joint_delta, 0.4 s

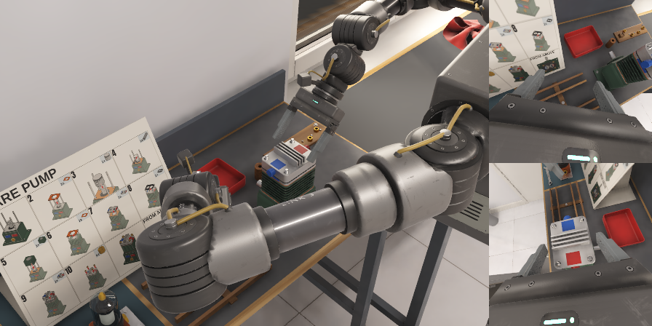R joints 77 27 -98 115 -35 -16 -97, 451 28 219, 11 70 -70, 99 -15 0, 94. L joints 85 64 -114 118 -22 -16 -94, 519 280 196, 48 -46 -75, -69 -72 0, 94. Torso joints 850. Camera -101 934 1128, 45 -59 -67, -79 -61 0

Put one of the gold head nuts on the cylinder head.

R581527457445397618478457 L500500500499500502500500
